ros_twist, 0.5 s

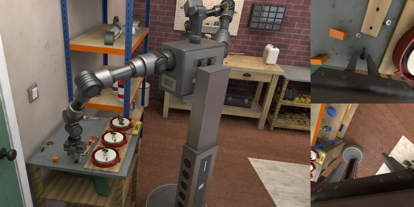R 411 -343 452, 0 0 -100, 0 -100 0, 110. L 201 675 14, 0 0 -100, -74 -67 0, 28. Base. Camera -910 1109 949, 67 -60 -44, -63 -77 7

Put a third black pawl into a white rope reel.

right_twist: {linear: {x: 0.000, y: 0.000, z: 0.000}, angular: {x: 0.00, y: 0.00, z: 0.00}}
right_gripper: {position: 0.110}
left_twist: {linear: {x: 0.000, y: 0.000, z: -0.001}, angular: {x: 0.00, y: 0.00, z: 0.01}}
left_gripper: {position: 0.009}
cmd_vel: {linear: {x: 0.000, y: 0.000}, angular: {z: 0.000}}
